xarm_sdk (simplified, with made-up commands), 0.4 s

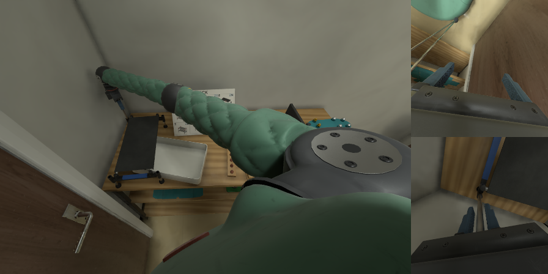R 1063 -120 1009, 0 0 -100, -100 4 0, 24. L 155 300 696, 49 -6 -87, 21 98 5, 110. Base. Head -38 50. Camera 120 -44 1653, 50 -40 -77, -62 -79 1
right.set_servo_cartesian([1063.5, -120.0, 1009.3, 179.8, -0.1, -92.1])
right.set_gripper_position(188)
left.set_servo_cartesian([155.4, 299.8, 696.1, 176.9, 29.3, 166.4])
left.set_gripper_position(850)
base.move(0.0, 0.0, 0.0)
head.move(-38.2, 49.8)

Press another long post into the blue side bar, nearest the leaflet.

right.set_servo_cartesian([1059.7, -121.7, 1084.5, 180.0, 0.1, -91.8])
left.set_servo_cartesian([155.2, 299.4, 696.4, 176.9, 29.3, 166.4])
base.move(0.0, -0.1, 0.0)
head.move(-38.1, 49.8)
